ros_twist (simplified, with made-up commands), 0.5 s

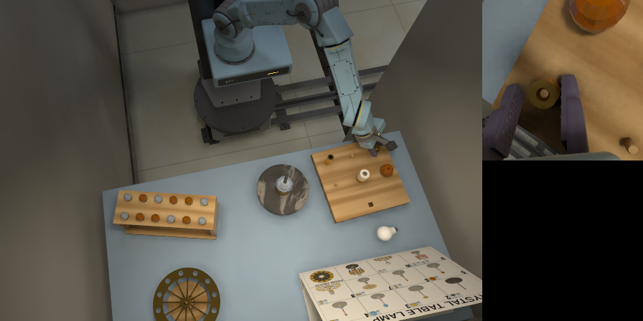R 640 357 802, 42 41 -81, 70 -71 0, 37. Base. Camera 996 -148 1947, -35 6 -94, 21 98 -2

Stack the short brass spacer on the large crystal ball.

twist: {linear: {x: -0.004, y: 0.006, z: -0.001}, angular: {x: 0.00, y: 0.00, z: 0.00}}
gripper: {position: 0.000}
cmd_vel: {linear: {x: 0.000, y: 0.000}, angular: {z: 0.000}}
